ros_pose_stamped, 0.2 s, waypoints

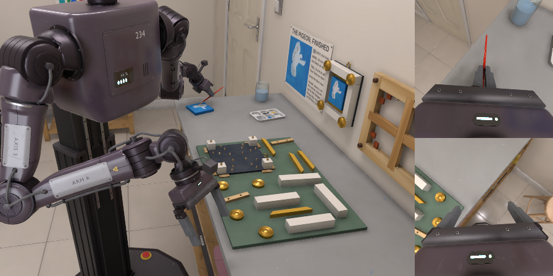R 440 -95 145, 50 0 -87, 0 -100 0, 110. L -146 798 57, 17 67 -72, 97 -25 0, 4. Base. Camera 792 -640 725, -49 73 -47, 83 56 1
right_pose: {position: {x: 0.4395, y: -0.0946, z: 0.1450}, orientation: {x: -0.966, y: 0.002, z: -0.257, w: 0.000}}
right_gripper: {position: 0.1100}
left_pose: {position: {x: -0.1455, y: 0.7977, z: 0.0573}, orientation: {x: -0.734, y: -0.566, z: -0.296, w: 0.230}}
left_gripper: {position: 0.0045}
base: {forward: 0.0000, left: 0.0000, turn_left: 0.000}

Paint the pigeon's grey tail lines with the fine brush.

right_pose: {position: {x: 0.4397, y: -0.0949, z: 0.1449}, orientation: {x: -0.966, y: 0.002, z: -0.257, w: 0.001}}
left_pose: {position: {x: -0.1441, y: 0.7984, z: 0.0575}, orientation: {x: -0.730, y: -0.569, z: -0.300, w: 0.230}}
left_gripper: {position: 0.0061}
base: {forward: -0.0001, left: -0.0001, turn_left: 0.000}
